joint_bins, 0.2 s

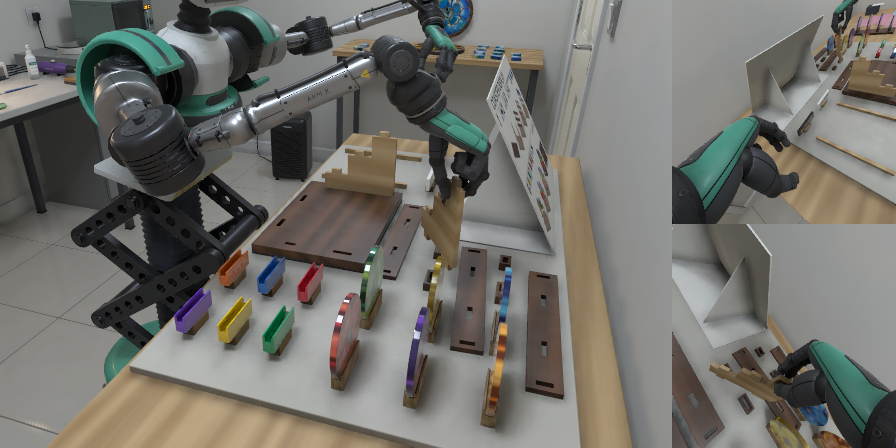R joints 95 50 -60 81 80 -75 2, 653 -254 175, -1 0 -100, 90 44 -1, 3, tips 15 39 125, 24 56 126, 6 57 125, -10 42 56, -22 42 51. L joints 86 79 -52 76 120 -89 -26, 500 429 189, -22 -31 -92, -82 57 0, 40, tips 15 -19 125, 23 -74 125, 6 -74 125, -10 -40 66, -22 -39 59. Torso joints 161. Base. Camera 717 -1011 501, -27 84 -46, 95 31 1

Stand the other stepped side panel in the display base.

124 135 133 134 149 123 99 1 128 128 128 128 128 128 128 128 128 128 128 128 128 128 128 128 128 128 128 128 128 128 107 128 128 128 128 128 128 128 128 128 128 128 128 128 128 128 128 128 128 128
